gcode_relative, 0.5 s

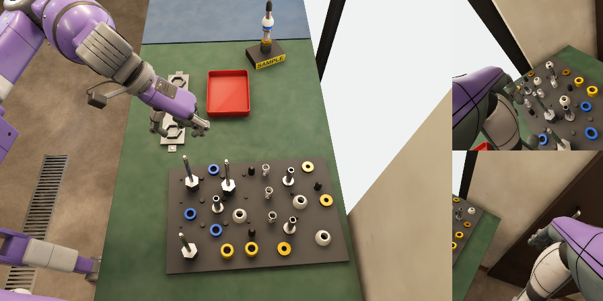R 417 -46 381, 0 0 -100, 100 0 0, 96, tips 15 -12 123, 21 106 124, 4 106 125, -13 107 122. L 432 315 238, 1 -12 -99, -100 -7 0, 32, tips 16 -14 111, 16 -78 107, 6 -43 75, -10 -40 66. Base. Camera 611 -33 806, -12 50 -86, 98 17 -4

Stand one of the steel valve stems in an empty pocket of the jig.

T2 G91 G1 X-3.4 Y11.5 Z-64.7 A-4.8 B-0.4 C2.5 S25.4
T2 M100 (thumb) 0.2 -2.7 -0.9
T2 M100 (index) -0.1 2.1 -0.2
T2 M100 (middle) -0.1 0.3 -1.0
